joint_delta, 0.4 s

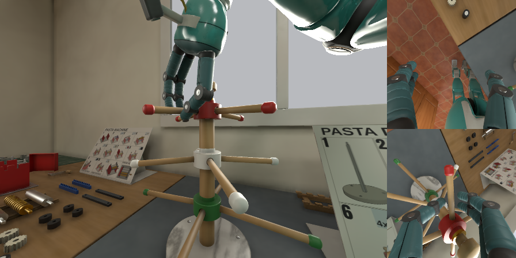R joints 105 70 -61 131 -89 91 -102, 396 -144 296, 49 4 -87, 86 12 49, 22, tips 0 -20 146, 12 19 147, -12 19 147. L joints 94 65 -68 109 -78 93 -24, 419 178 190, -1 -1 -100, 0 -100 1, 126, tips 0 75 145, 12 -74 147, -12 -74 147. Torso joints 487. Base. Head -31 0. Camera 186 -46 257, 86 -51 0, -51 -86 0

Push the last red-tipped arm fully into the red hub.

R519502514499528515504531t500483500i500517500m500517500
